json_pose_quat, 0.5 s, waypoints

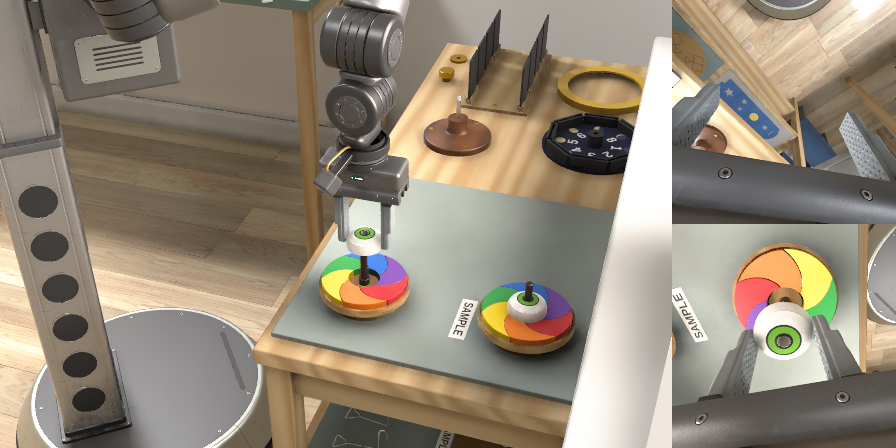R 307 -495 121, 0 0 -100, -78 63 0, 51. L 313 50 287, 0 0 -100, 0 100 0, 110. Base. Camera -48 -1485 879, 25 78 -57, 95 -32 -3
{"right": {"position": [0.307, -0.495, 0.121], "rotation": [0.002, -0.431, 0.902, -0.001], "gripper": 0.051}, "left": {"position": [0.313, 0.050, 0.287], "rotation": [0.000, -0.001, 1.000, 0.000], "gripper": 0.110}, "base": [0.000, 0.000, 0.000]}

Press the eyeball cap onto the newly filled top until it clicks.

{"right": {"position": [0.305, -0.494, 0.115], "rotation": [0.001, -0.431, 0.902, 0.000], "gripper": 0.039}}
